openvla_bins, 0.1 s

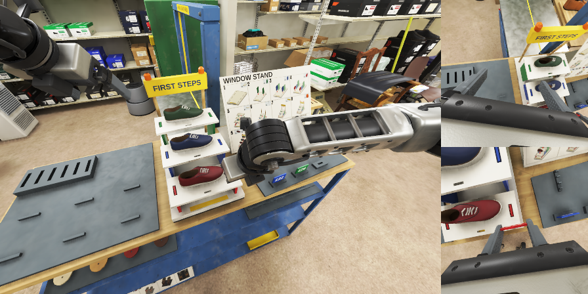R 51 76 436, -11 40 91, 93 -27 23, 49. L -277 -123 361, 0 14 99, 100 1 -1, 110. Base. Camera 1342, 0 -72 -69

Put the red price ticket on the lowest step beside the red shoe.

110 132 123 129 127 129 90 128 128 128 128 128 128 255 128 128 128
